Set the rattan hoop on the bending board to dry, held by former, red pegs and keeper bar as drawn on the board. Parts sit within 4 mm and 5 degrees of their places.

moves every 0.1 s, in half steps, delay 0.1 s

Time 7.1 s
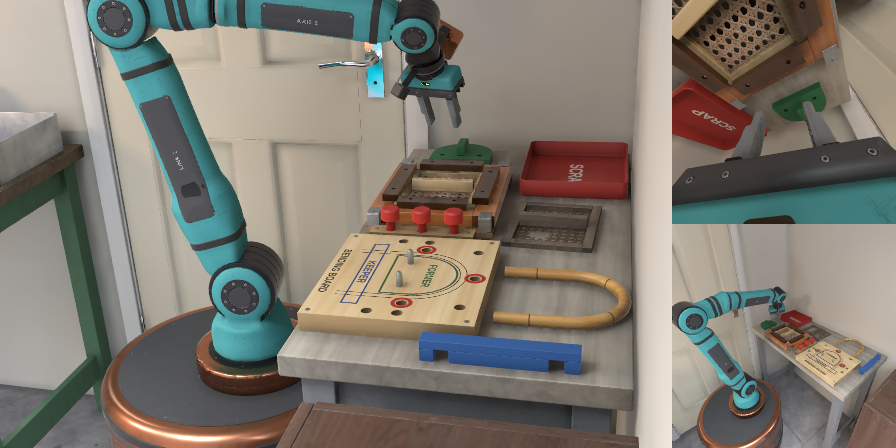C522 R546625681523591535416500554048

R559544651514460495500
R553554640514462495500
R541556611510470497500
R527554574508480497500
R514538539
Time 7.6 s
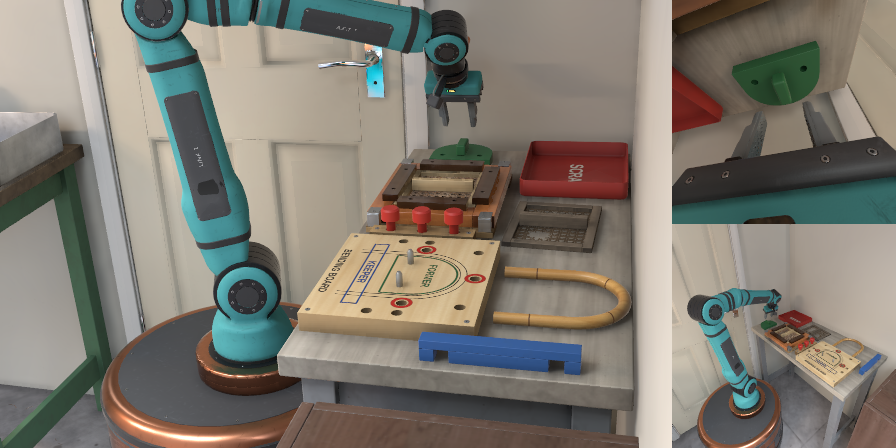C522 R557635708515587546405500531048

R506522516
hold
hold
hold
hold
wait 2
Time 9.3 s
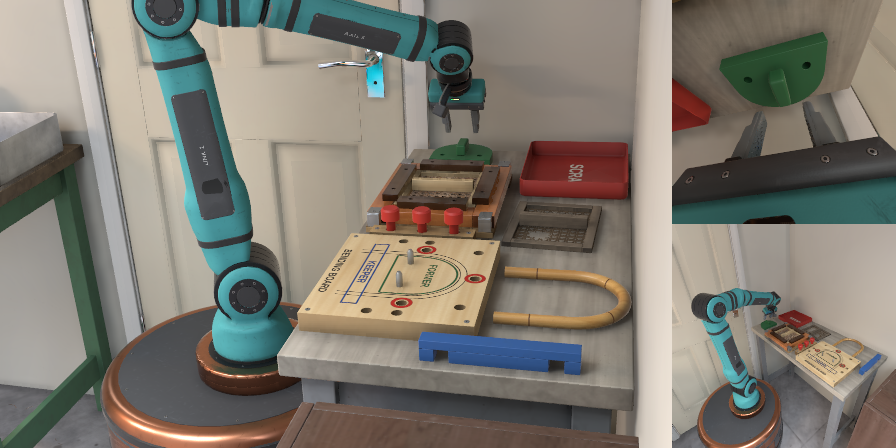C522 R558640711515586548404500529048

R498550500
R498544500
R498532500
hold
R498510500500500500460
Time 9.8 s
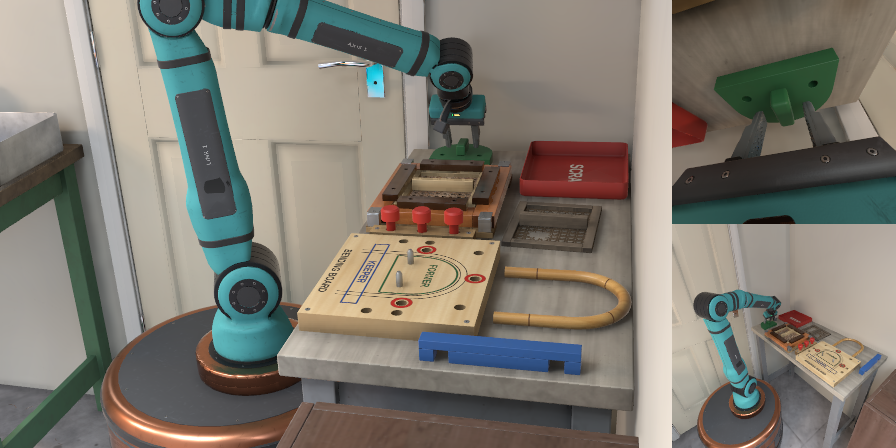C522 R558648711514586548404500529048

R498502500500500500460
R498500500500500500460
hold
R498494498
R498474498
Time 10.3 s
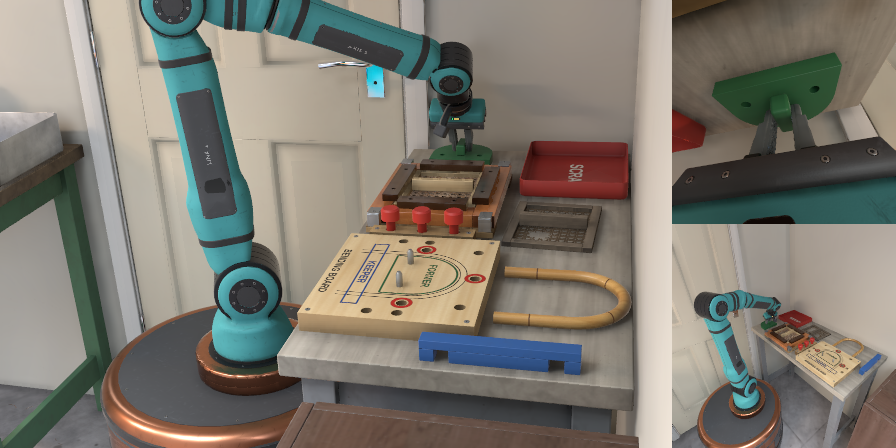C522 R558649711514586548404500529019

R498444500
R498402500
R495372494500502500500
R490370459500512500500
R480388416500524500500
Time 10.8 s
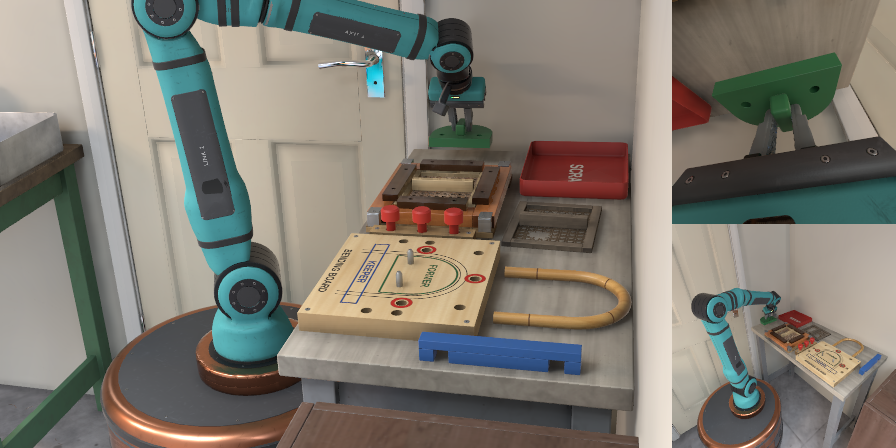C522 R558632710515587548405500530019

R470420376500536500500
R464446351500544498500
R463466341500548498500
R462480335498550500500
R460488333498550500500
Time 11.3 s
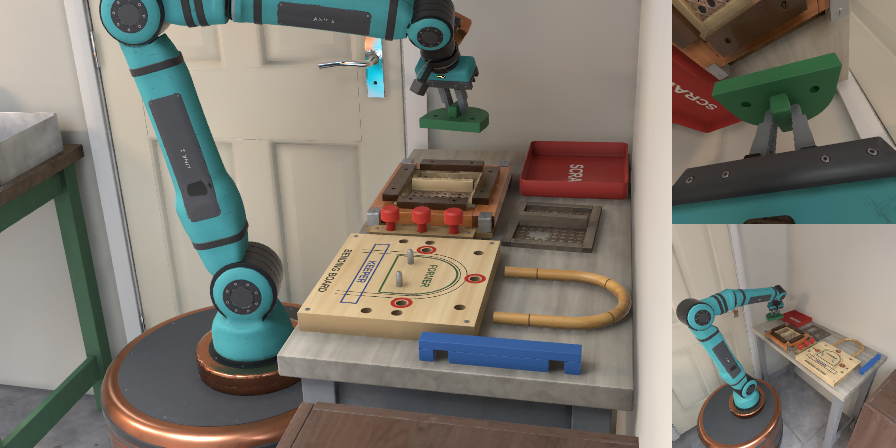C522 R552621686526586544415500552019

R460492331498550500500
R460492331498550500500
R460496331498550500500
R460498331498550500500
R460500329498550500500
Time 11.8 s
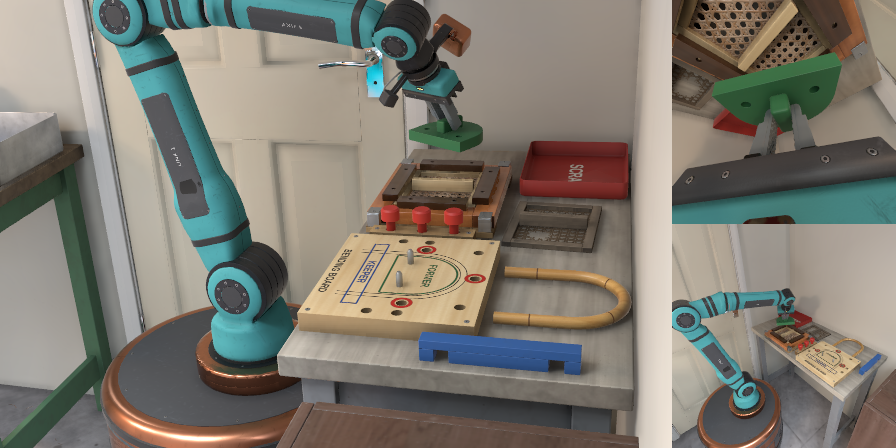C522 R545619653539586533436499577019

R458500329498550500500
R458500329496550500500
R458502329496550500500
R458504329498552502500
R457506327498552502500
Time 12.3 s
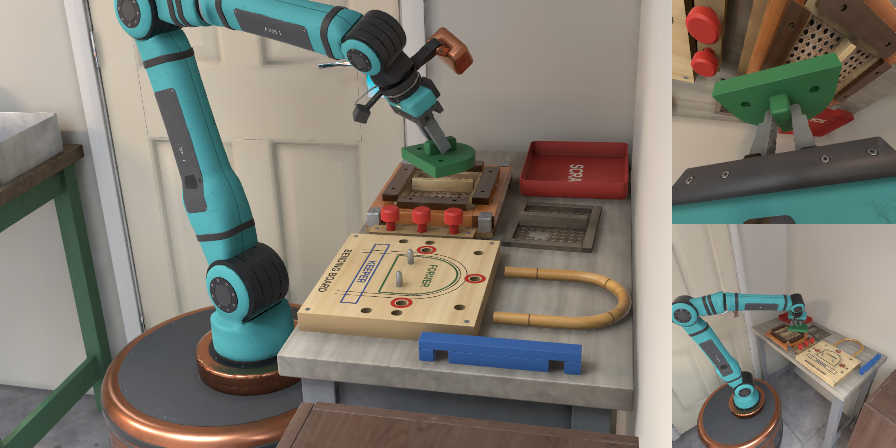C522 R536620617548586516468500595019

R457506327498552500500
R457510327498550500500
R456512329498550500500
R456520329498550500500
R456526331498550500500
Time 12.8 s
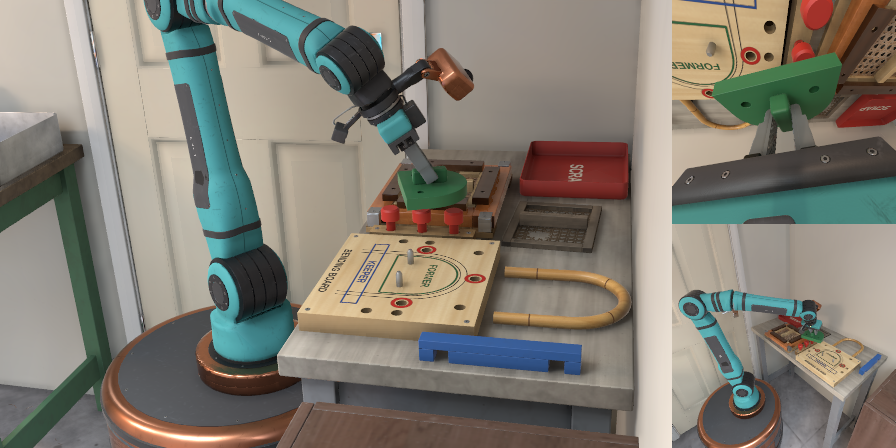C522 R529621587551586501499499600019

R457538341498546500500
R462550359498540500500
R472554398498530500500
R482550439
R491532473498510500500
